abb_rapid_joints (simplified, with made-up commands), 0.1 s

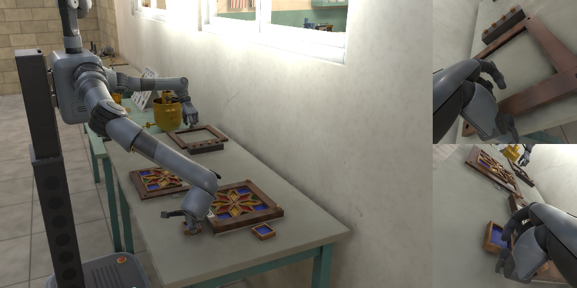R joints -17 83 -14 56 148 -84 -122, 259 -617 844, 8 19 -98, 41 89 20, 3, tips 17 32 107, 25 61 109, 6 44 75, -13 40 67. L joints 43 41 -30 55 92 -77 -80, 628 295 848, 1 -2 -100, -14 99 -2, 28, tips 17 -16 108, 27 -77 109, 6 -44 75, -13 -40 67. Torso joints 711. Base. Camera -137 -1606 1547, 41 84 -37, 90 -44 -2
T_ROB_R: MoveAbsJ [-16.5,82.7,-14.2,55.9,148.3,-83.7,-122.2], v10, fine, tool0;
T_ROB_R: g_MoveTo 3.3;
T_ROB_R: Set_thumb [17.5,32.3,107.3];
T_ROB_R: Set_index [25.2,60.7,108.7];
T_ROB_R: Set_middle [5.6,43.6,74.6];
T_ROB_R: Set_ring [-13.1,40.2,66.8];
T_ROB_L: MoveAbsJ [42.6,41.4,-30.1,55.2,91.8,-77.3,-80.4], v10, fine, tool0;
T_ROB_L: g_MoveTo 27.6;
T_ROB_L: Set_thumb [16.9,-16.0,107.9];
T_ROB_L: Set_index [26.7,-76.7,108.7];
T_ROB_L: Set_middle [5.6,-43.7,74.6];
T_ROB_L: Set_ring [-13.1,-40.2,66.7];
Set_torso [710.6];
Set_base [0.0,0.0,0.0];

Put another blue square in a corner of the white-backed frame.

T_ROB_R: MoveAbsJ [-15.4,79.4,-11.8,54.3,143.7,-84.4,-122.1], v150, fine, tool0;
T_ROB_R: g_MoveTo 2.5;
T_ROB_R: Set_thumb [17.5,33.4,107.3];
T_ROB_R: Set_index [24.8,60.0,108.8];
T_ROB_R: Set_middle [5.6,43.6,74.7];
T_ROB_R: Set_ring [-13.2,40.4,66.5];
T_ROB_L: MoveAbsJ [42.6,41.5,-30.0,55.4,91.8,-77.3,-80.4], v10, fine, tool0;
T_ROB_L: g_MoveTo 27.4;
T_ROB_L: Set_thumb [17.0,-15.8,108.0];
T_ROB_L: Set_index [26.3,-76.5,108.7];
T_ROB_L: Set_middle [5.6,-43.7,74.7];
T_ROB_L: Set_ring [-13.3,-40.1,66.2];
